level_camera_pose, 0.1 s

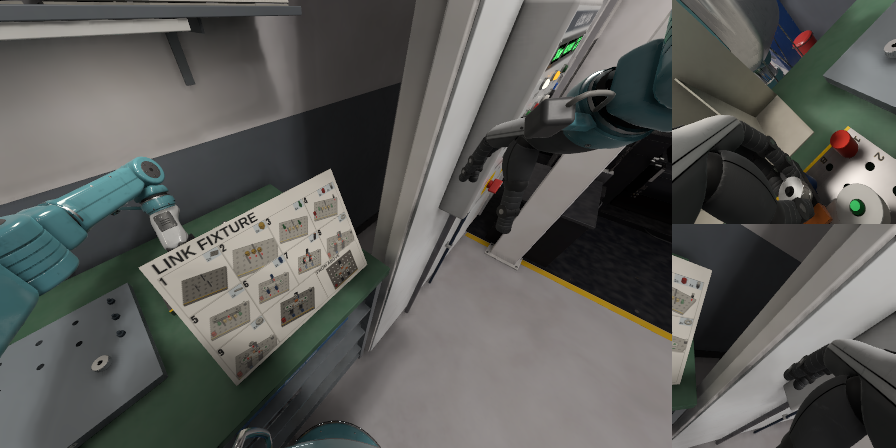R 218 199 265, 0 100 0, 3 0 100, 96, tips 15 -12 123, 21 106 124, 4 106 125. L -384 469 355, 1 100 0, -67 0 74, 18, tips 20 -31 124, 24 -65 125, 5 -62 124. Base. Camera 557, 0 69 72, 100 0 0
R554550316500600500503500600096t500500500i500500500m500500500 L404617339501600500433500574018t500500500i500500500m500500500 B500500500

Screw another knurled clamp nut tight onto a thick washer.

R555550316 L404617338501600500431500572005t500501500i500499500m499500500
